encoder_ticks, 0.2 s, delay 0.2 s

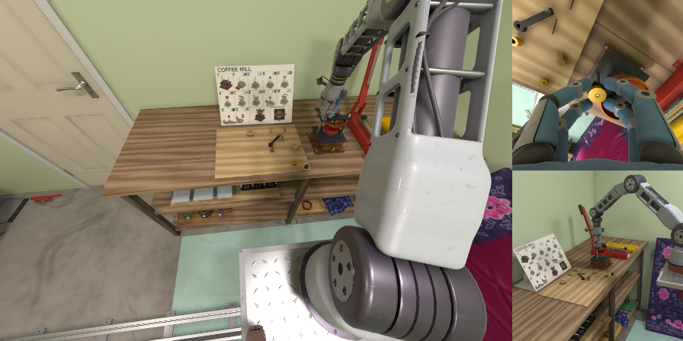R joints 17 48 81 0 51 43, 823 -196 185, -1 0 -100, 51 -86 0, 16, tips 18 -16 147, 18 16 146, -18 16 146, -18 -16 146. Torso joints 550. Base. Head -6 54. Camera 195 183 672, 58 -6 -81, -10 -99 0
2243,2599,2966,2043,2630,2532,16,18,-16,147,18,16,146,-18,16,146,-18,-16,146,550,0,0,2048,1982,2667

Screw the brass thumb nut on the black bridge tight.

2244,2602,2961,2047,2637,1892,16,18,-16,147,18,17,147,-18,16,146,-18,-16,146,550,0,0,2048,1982,2666
